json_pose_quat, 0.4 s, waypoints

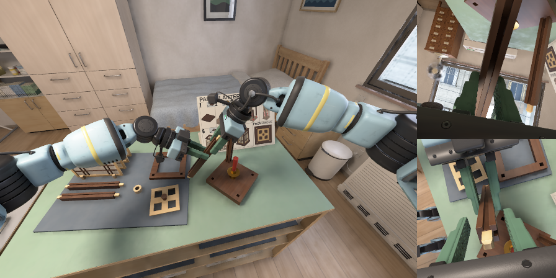R 517 -29 259, -2 49 -87, 100 -2 -3, 48. L 518 2 217, -4 -88 -48, 100 -3 -3, 21. Base. Camera 147 -2 607, 75 -2 -66, -2 -100 0
{"right": {"position": [0.517, -0.029, 0.259], "rotation": [0.188, -0.693, -0.675, -0.171], "gripper": 0.048}, "left": {"position": [0.518, 0.002, 0.217], "rotation": [0.348, 0.612, 0.604, -0.374], "gripper": 0.021}, "base": [0.000, 0.000, 0.000]}

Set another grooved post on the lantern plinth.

{"right": {"rotation": [0.188, -0.695, -0.673, -0.172], "gripper": 0.001}, "left": {"gripper": 0.000}}
